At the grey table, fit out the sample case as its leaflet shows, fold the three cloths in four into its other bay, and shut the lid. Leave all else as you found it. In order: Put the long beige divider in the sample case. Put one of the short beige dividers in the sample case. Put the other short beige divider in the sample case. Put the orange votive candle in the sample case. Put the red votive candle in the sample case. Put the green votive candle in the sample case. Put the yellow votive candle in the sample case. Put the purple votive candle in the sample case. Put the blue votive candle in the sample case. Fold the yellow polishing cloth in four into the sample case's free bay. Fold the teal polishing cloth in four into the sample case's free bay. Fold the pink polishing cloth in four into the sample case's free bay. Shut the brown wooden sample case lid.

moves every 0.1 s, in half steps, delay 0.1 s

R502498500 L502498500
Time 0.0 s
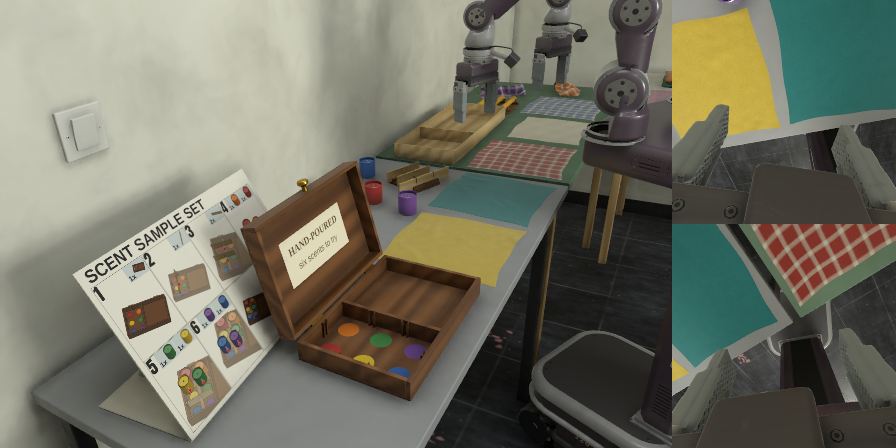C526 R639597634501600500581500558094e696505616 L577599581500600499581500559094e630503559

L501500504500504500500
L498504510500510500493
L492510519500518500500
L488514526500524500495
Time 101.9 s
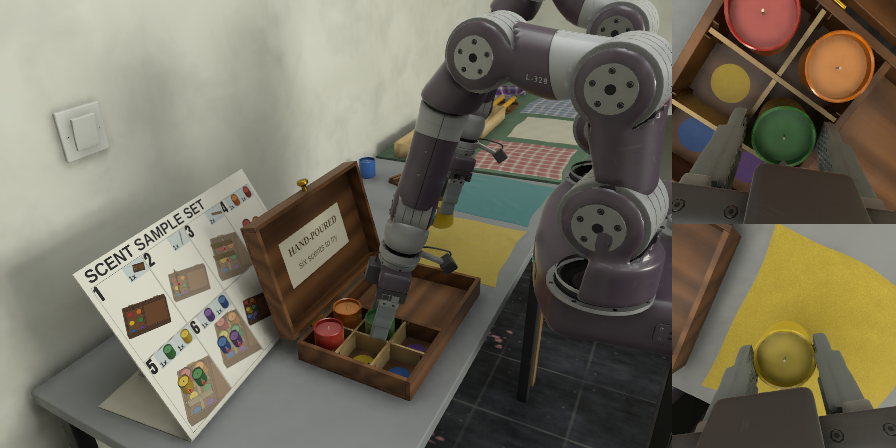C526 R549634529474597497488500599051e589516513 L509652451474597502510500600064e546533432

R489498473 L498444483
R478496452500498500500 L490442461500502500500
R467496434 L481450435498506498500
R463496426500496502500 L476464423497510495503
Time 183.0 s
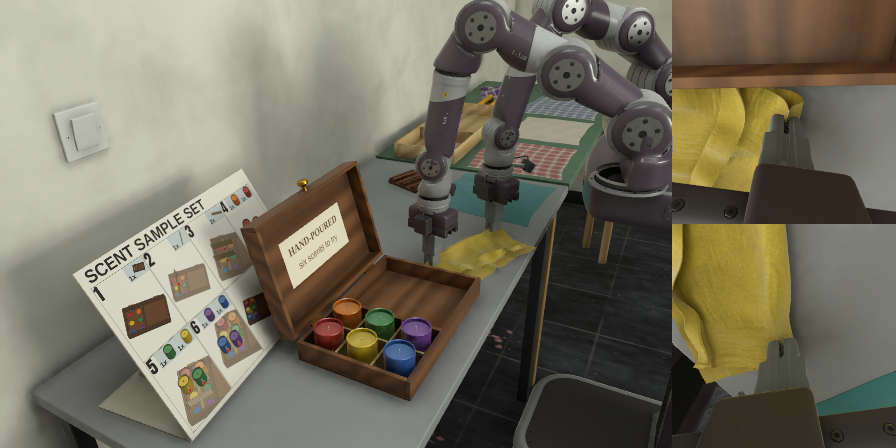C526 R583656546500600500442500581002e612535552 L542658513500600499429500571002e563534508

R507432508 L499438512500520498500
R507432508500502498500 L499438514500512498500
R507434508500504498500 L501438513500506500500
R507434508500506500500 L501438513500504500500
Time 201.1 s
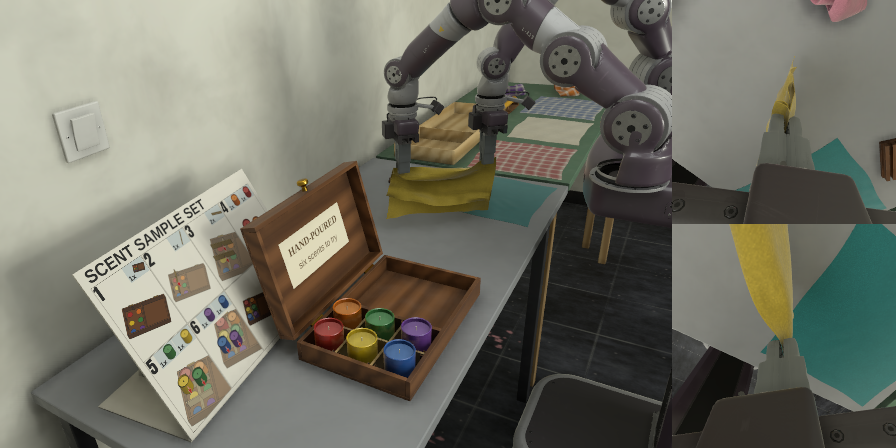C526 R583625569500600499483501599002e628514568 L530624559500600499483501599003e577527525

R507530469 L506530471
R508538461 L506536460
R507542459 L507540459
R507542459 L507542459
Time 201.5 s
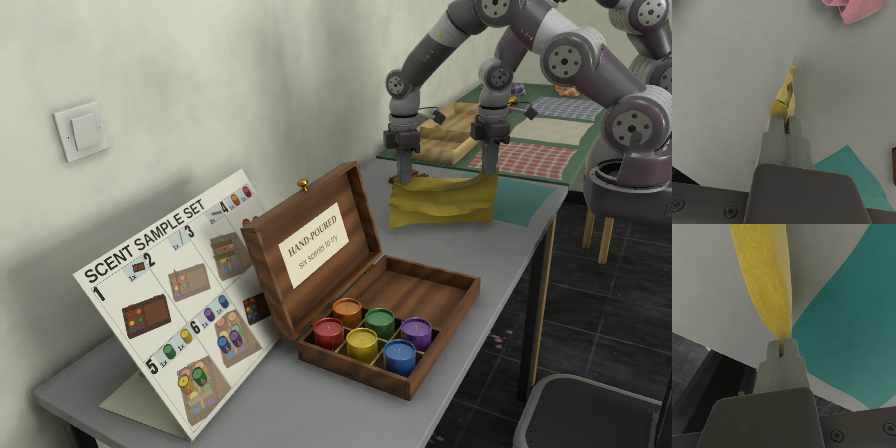C526 R583631564500600500484500599002e625517565 L531630554500600500484500599003e575527524

R509542457 L507544459
R509542457 L509542457
R509542457 L509542457
R509542457 L509542457500500502500
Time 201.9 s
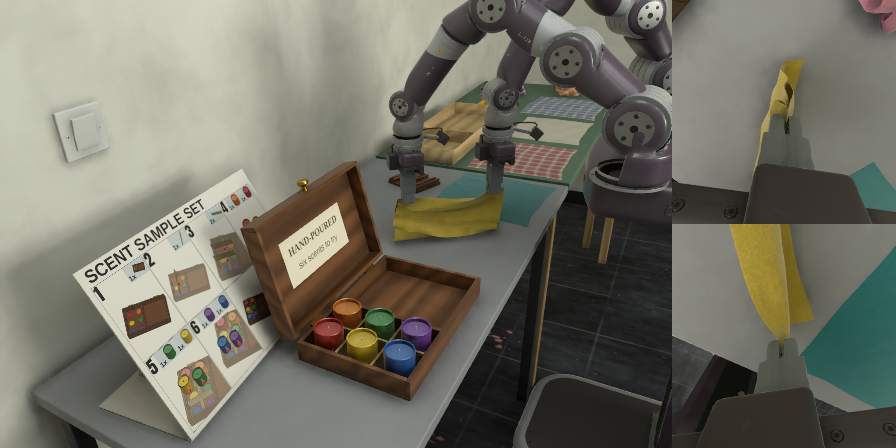C526 R585640555500600500484500599002e620522559 L532639546500600500484500599003e572529522

R509542457 L507542457
R509542457 L509540457
R509540457 L507540457
R507540457 L509540457
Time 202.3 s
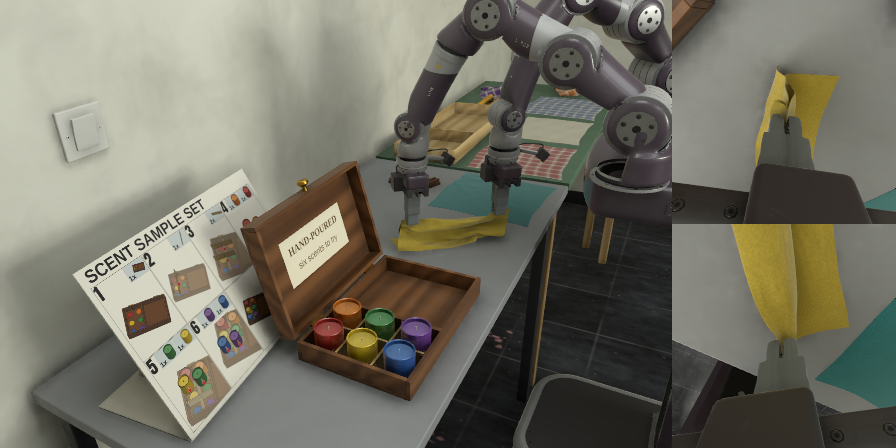C526 R586649546500600500484500599002e616529553 L534649537500600500484500599003e568532519

R506536460 L507536459
R510532465 L508532463
R508526473 L506524473
R507518479500500500513 L506518481500500500512
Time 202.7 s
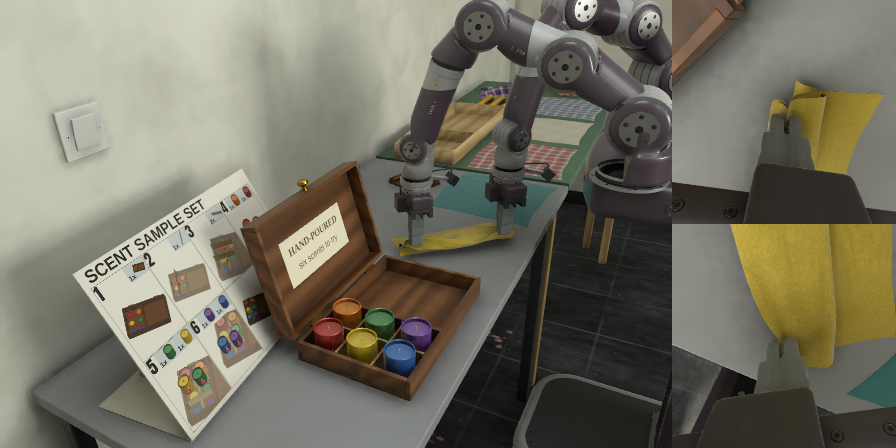C526 R587657537500600500484500599002e614535546 L535657528500600500484500599003e564536516

R503508484 L505508487
R504502489498500500526 L504502489500500502517
R504498491 L504498491
R504494493500500502504 L504494493500500500504
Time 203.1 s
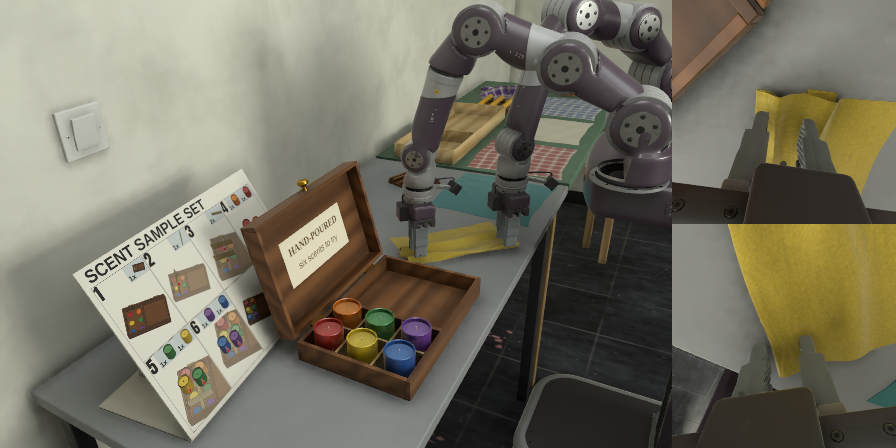C526 R588660534501600500484500599030e613538543 L536660524500600500484500599030e563538514

R502478498 L502478498
R502462509500500500500 L501460506
R498456528 L498454526
R496458546 L496456546
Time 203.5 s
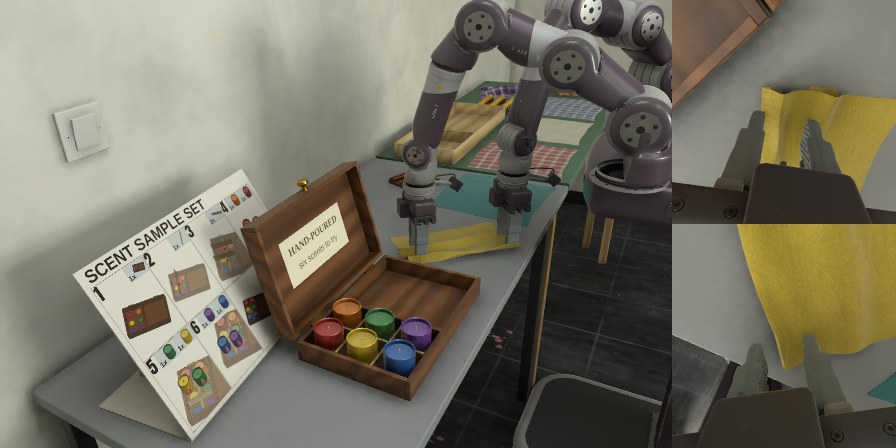C526 R588655534500600500484500599034e616533545 L536654524500600500484500599034e565533514

R494468554 L494466556
R493476552500500500503 L494476554
R495484542 L497482542
R498488530 L500488531
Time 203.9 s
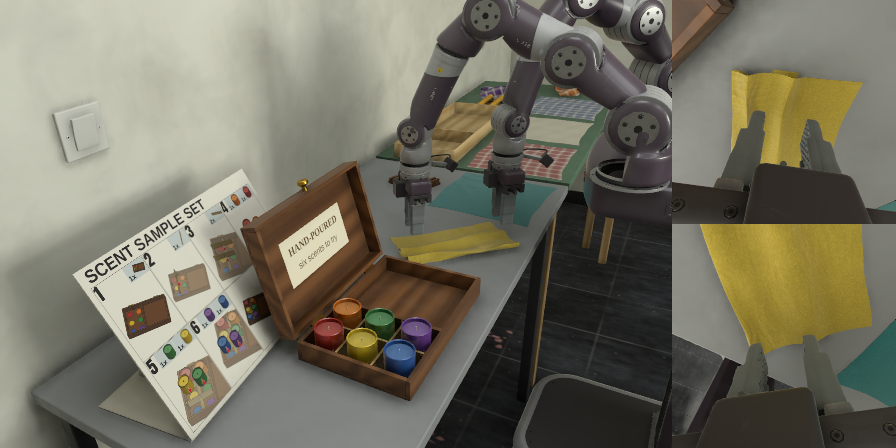C526 R586649544500600499484501599034e617528553 L534648535499600500484500599034e569532519

R501492516 L501492516
R503496507502500500503
hold
hold
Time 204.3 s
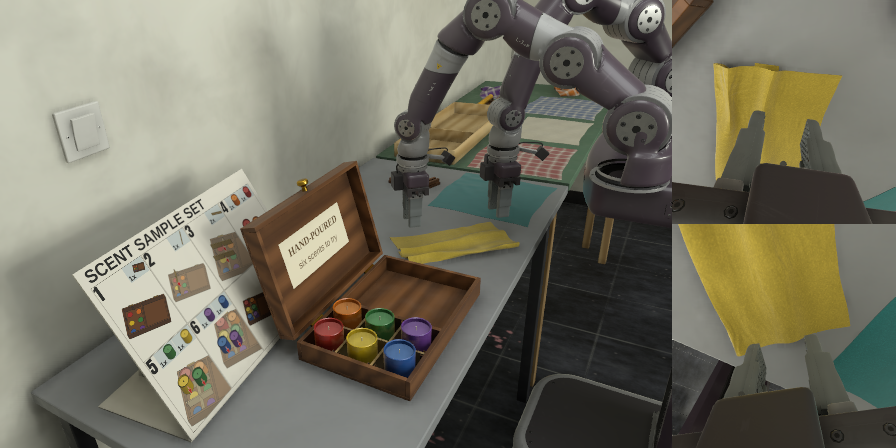C526 R586648548500600500484500599037e617528554 L534647538500600500484500599034e569532520

hold
R502498500
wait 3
R499508514500498500500 L498506508500502500500
R496516530500494500500 L492516517
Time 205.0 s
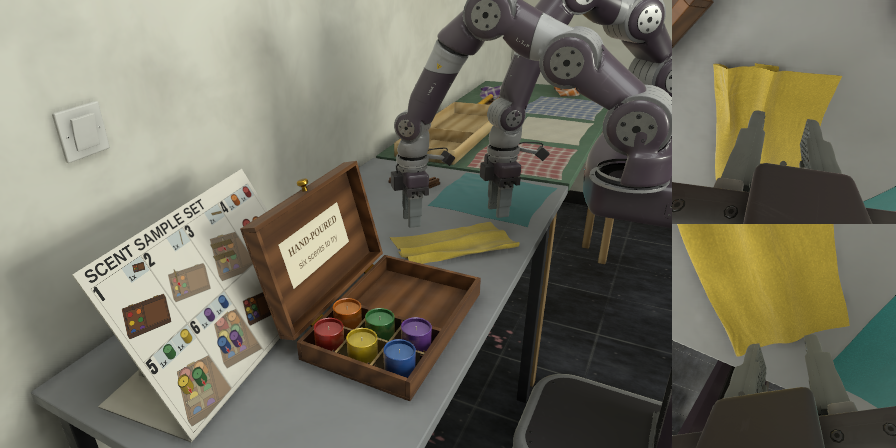C526 R586648548500600500484500599037e617528555 L534647538500600500484500599034e569532520

R495524544500490500500 L488526526500504500500
R493530550500488500500 L487530530500506500500
R494538548500490500500 L488536528500506500500
R495542540500492502500 L491540523500504502500
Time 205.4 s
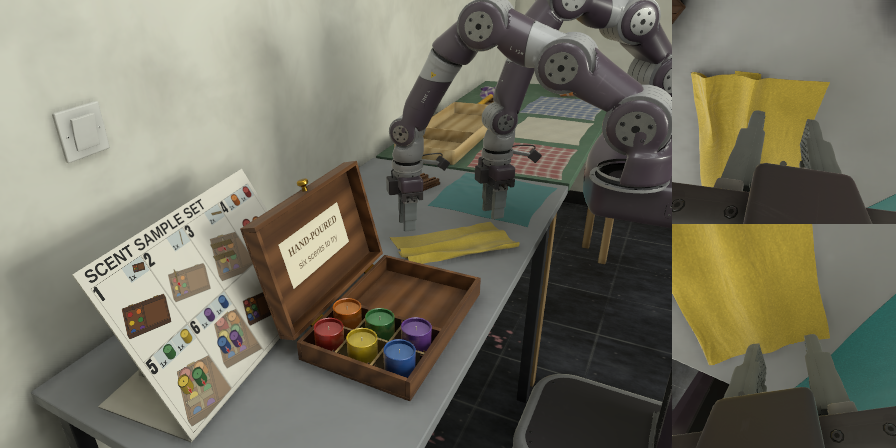C526 R584654557501600500477501597037e612533561 L531653544500600500488500599034e566540524

R499542524502494502500 L495542513
R502538509 L499538504
R502530500 L502530500
R502520498 L502520498
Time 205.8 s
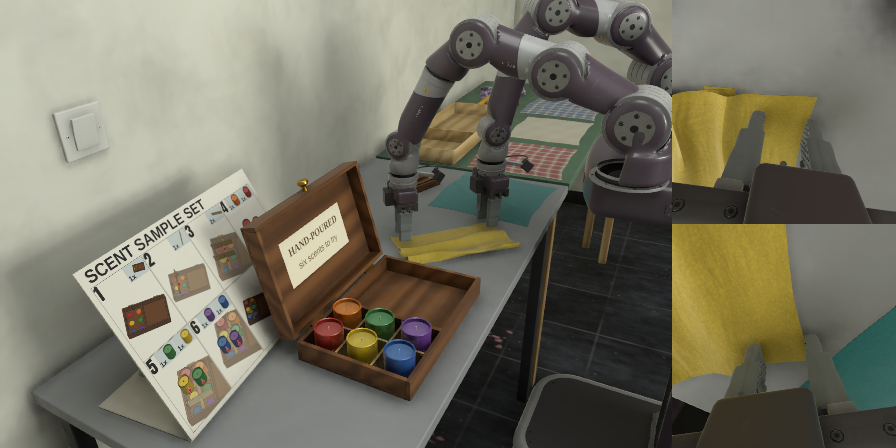C526 R584663561500600500474500596037e608540562 L530662546500600499489501599034e564547526

R502510500
R502506500500500500497 L502502500
hold
hold
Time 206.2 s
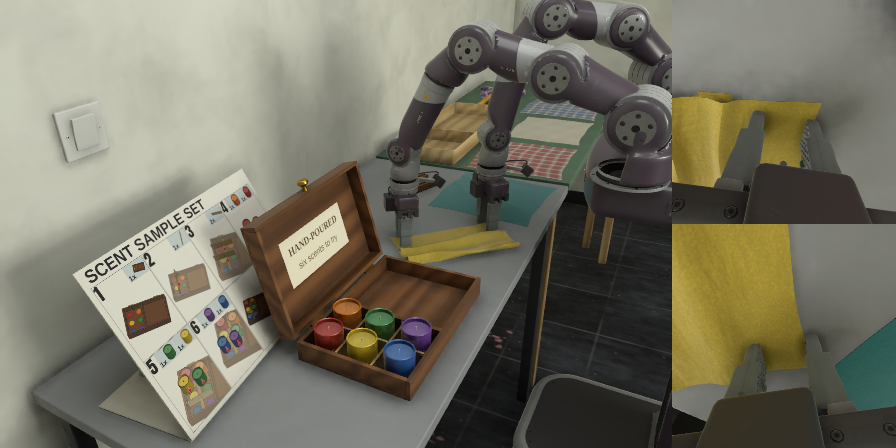C526 R584664561500600499474500596037e608540563 L530664546499600500489500599034e563548526

L502502500500502500503
hold
hold
R502506502500500500493 L500502500500500500490
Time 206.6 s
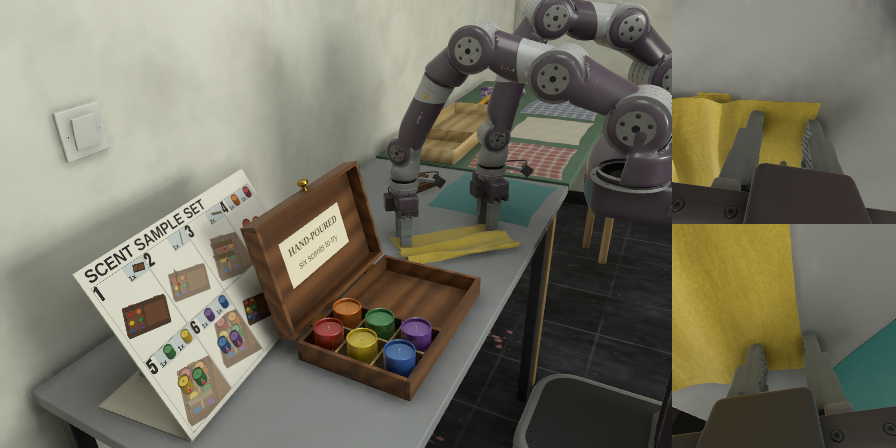C526 R584664561500600499473501596034e608541563 L530664546499600500490500599037e563548527

L500502500500500500490
L502502498
hold
hold
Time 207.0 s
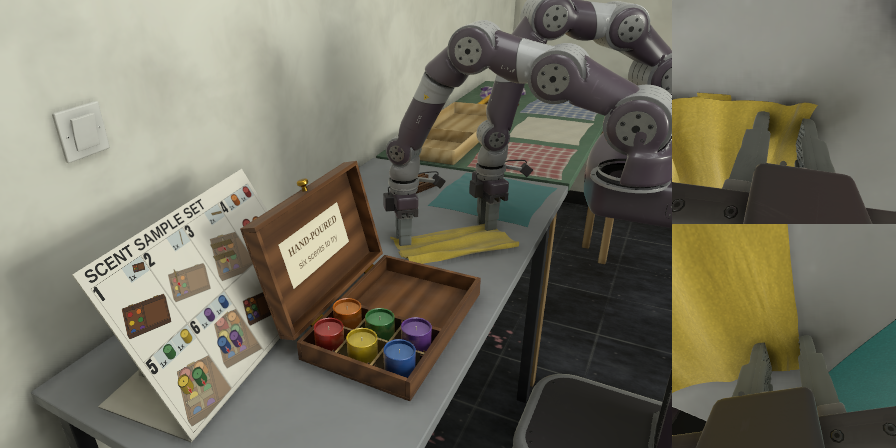C526 R584664561500600499473501596027e608541563 L530664546499600500490500599027e563548526

R504506501502502500492 L502502500500500500493
hold
hold
L502502498
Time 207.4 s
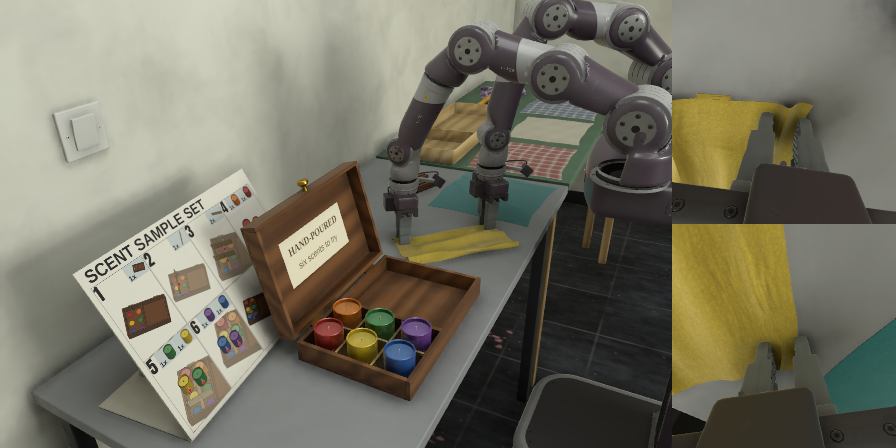C526 R584664561500600500474500597020e608540563 L530664546499600500490500599020e563548526

R504506501500500500493 L502502498500500500493
hold
hold
R503508503502500500495 L502502500500500500495
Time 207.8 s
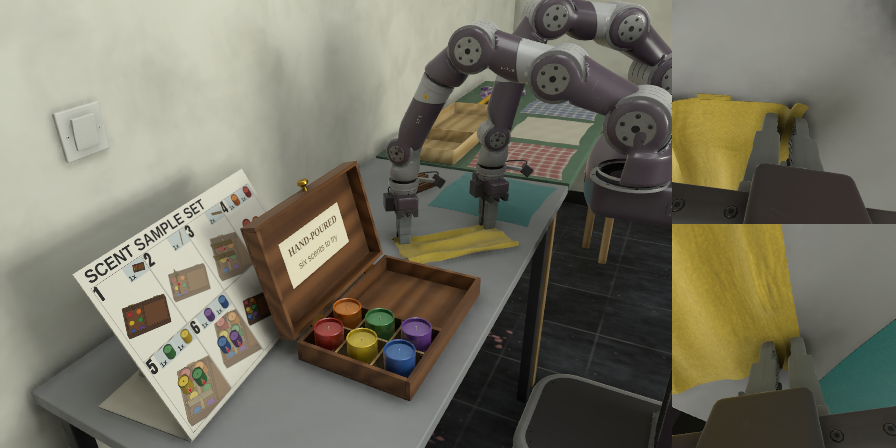C526 R584664561500600499474501597013e608540563 L530664546499600500490500599013e563548526

hold
L502502500500500500495
R504508501500500498500
hold
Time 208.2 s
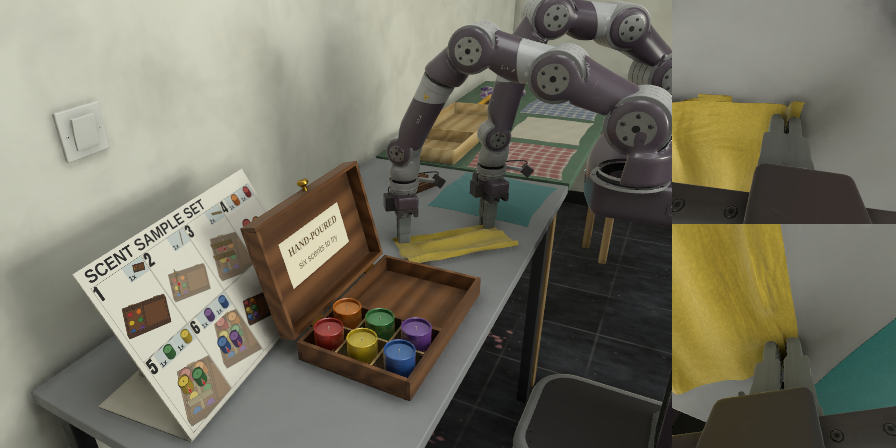C526 R584664561499600500474500597007e608540563 L530664546499600500490500599002e563548526

R503508503500500500495
hold
hold
hold
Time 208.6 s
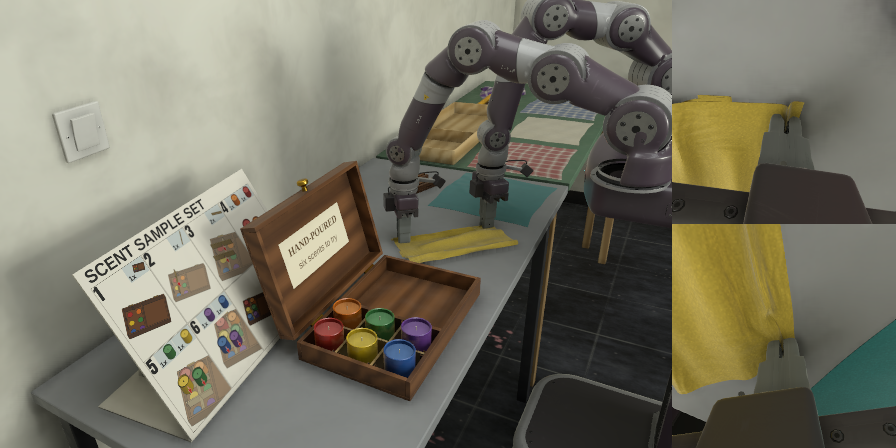C526 R583664561500600499474501597002e608540563 L530664546500600500490500599002e563548526

hold
R505496497502502498500 L502490500500498500500
R506480493502506498500 L502476500
R507456487500508500500 L504452501500496500500
R510436482500510500500 L506434501500494500500
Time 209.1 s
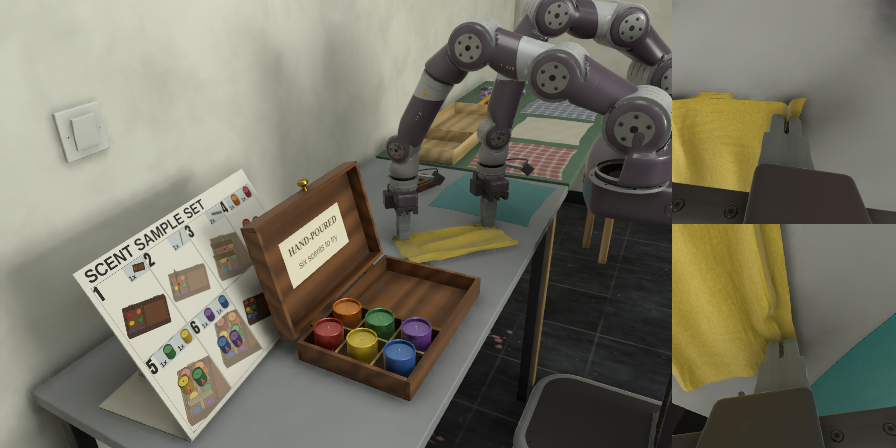C526 R584660560500600500477500597002e610537562 L530659546500600500488500599002e565544526

R513424478500512500500 L508422500500494500500
R511418480500510500500 L509416498498496500500
R510414484 L507412495498496500500
R511414488498502498500 L508412493
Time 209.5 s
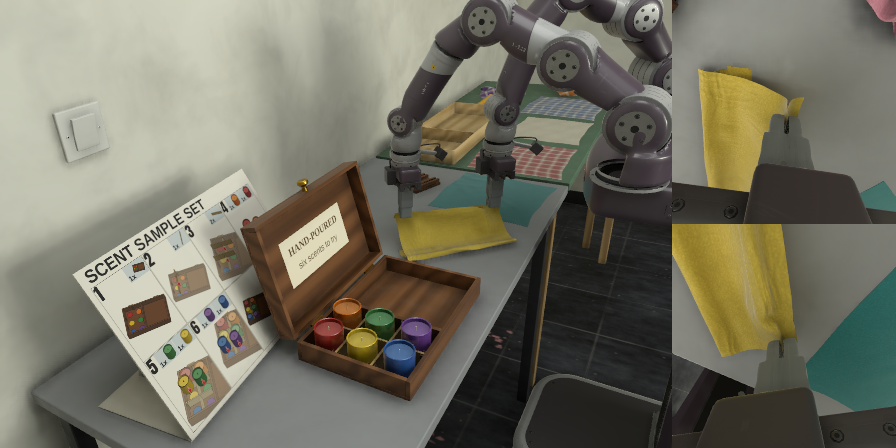C526 R585643555499600500483500599002e620524560 L531642546499600500484500599002e570532522

R510414490 L510412490
R510412490 L511410488
R513412488 L511410488
R512414490 L510412490
